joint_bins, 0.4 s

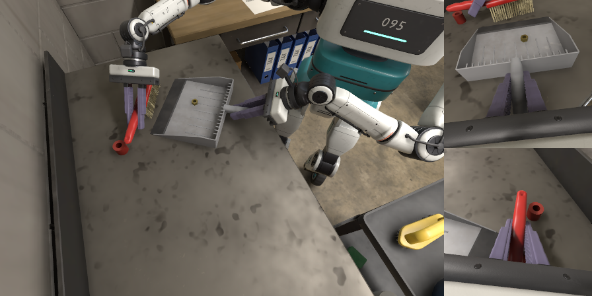R joints -17 77 21 84 -73 51 -40, 526 -558 46, 72 25 -65, 32 -95 0, 22. L joints 57 -6 -75 95 -133 57 13, 357 -301 38, 14 -78 -61, -99 -17 0, 22. Torso joints 347. Camera 788 -167 636, -44 -18 -88, -40 92 1

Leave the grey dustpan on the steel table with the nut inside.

129 127 127 127 129 127 127 119 125 130 127 130 125 123 128 119 128
